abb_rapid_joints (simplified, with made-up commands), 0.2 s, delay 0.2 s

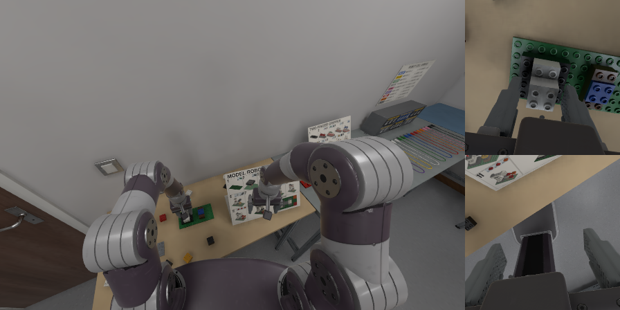R joints -13 3 19 126 0 32 13, 325 -129 268, 0 0 -100, 0 -100 0, 94. L joints 10 26 60 74 0 20 8, 413 248 63, 1 0 -100, 30 -95 0, 49. Torso joints 837. Base. Camera 24 -1 867, 72 -1 -69, -1 -100 0
T_ROB_R: MoveAbsJ [-12.8,3.1,18.8,126.5,0.0,31.7,12.8], v10, fine, tool0;
T_ROB_R: g_MoveTo 94.0;
T_ROB_L: MoveAbsJ [9.5,25.8,60.5,73.6,-0.2,19.7,8.2], v10, fine, tool0;
T_ROB_L: g_MoveTo 49.4;
Set_torso [837.2];
Set_base [0.0,0.0,0.0];

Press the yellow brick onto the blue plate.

T_ROB_R: MoveAbsJ [-12.8,3.0,18.8,126.6,0.0,31.7,12.8], v10, fine, tool0;
T_ROB_L: MoveAbsJ [9.5,24.7,60.5,74.4,-0.1,19.9,8.2], v30, fine, tool0;
Set_base [0.1,0.2,0.0];
